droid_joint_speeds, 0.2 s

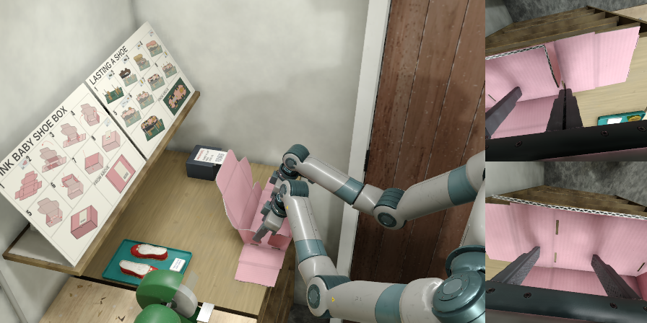R joints 35 5 -2 71 11 -87 -15, 760 -256 898, 32 9 -94, -27 96 0, 110. L joints 41 -12 -45 67 -1 -90 59, 709 -86 932, 44 10 -89, -24 97 -1, 2. Torso joints 891. Base. Camera 103 865 2159, 44 -64 -63, -84 -54 -4

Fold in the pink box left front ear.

[0.00, 0.00, 0.00, 0.01, 0.00, 0.00, 0.00, 0.14, 0.00, 0.00, 0.00, 0.00, 0.00, 0.00, 0.00, 1.00, 0.000, 0.000, 0.000, 0.00]
